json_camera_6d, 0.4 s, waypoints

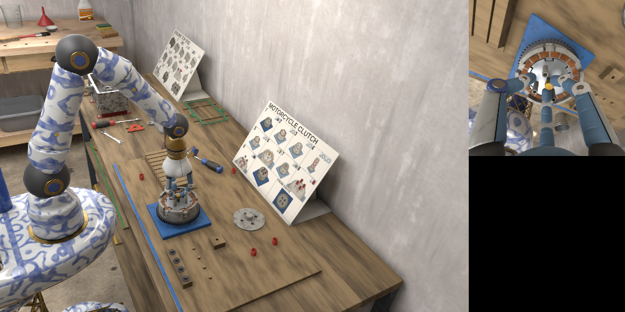R -185 121 1250, -6 83 55, 46 52 -72, 23, tips 0 -28 147, 13 7 148, -14 8 149. Base. Camera 919, 7 -83 -56
{"arm": {"position": [-0.185, 0.121, 1.250], "rotation": [0.887, -0.208, 0.412, 0.457, 0.517, -0.724], "gripper": 0.023, "thumb": [0.000, -0.028, 0.147], "index": [0.013, 0.007, 0.148], "middle": [-0.014, 0.008, 0.149]}, "base": [0.000, 0.000, 0.000]}

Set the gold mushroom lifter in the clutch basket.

{"arm": {"position": [-0.185, 0.123, 1.252], "rotation": [0.887, -0.209, 0.411, 0.457, 0.518, -0.723], "gripper": 0.008, "thumb": [0.000, -0.028, 0.147], "index": [0.007, 0.006, 0.146], "middle": [-0.008, 0.007, 0.146]}, "base": [0.000, 0.000, 0.000]}
